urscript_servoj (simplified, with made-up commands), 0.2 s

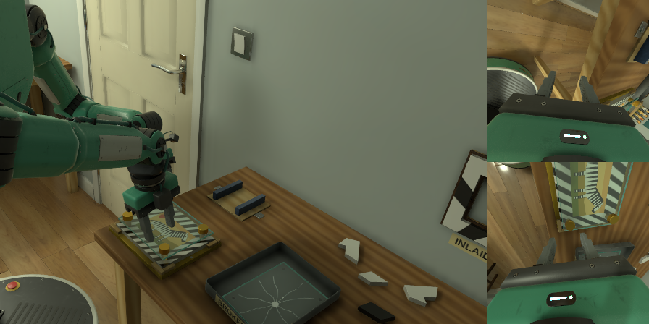R joints 101 37 -120 113 80 -61 115, 543 -150 920, 15 4 -99, 59 80 12, 50. L joints 0 35 -21 119 -142 72 -98, 484 215 779, 38 -33 -86, 65 -56 51, 50. Torso joints 668. Base. Camera 713 -883 1529, 0 87 -49, 99 6 10
right: servoj([1.7694, 0.6421, -2.0944, 1.9772, 1.3994, -1.0650, 2.0152])
right: rq_move(140)
left: servoj([-0.0006, 0.6104, -0.3615, 2.0751, -2.4865, 1.2596, -1.7161])
left: rq_move(140)
set_torso([0.668])
set_base([0.000, 0.000, 0.0000])

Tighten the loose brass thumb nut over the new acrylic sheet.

right: servoj([1.8428, 0.7525, -2.1024, 2.1639, 1.1657, -1.0658, 2.1756])
left: servoj([-0.0007, 0.6098, -0.3623, 2.0729, -2.4871, 1.2579, -1.7171])
set_base([0.000, 0.000, -0.0002])
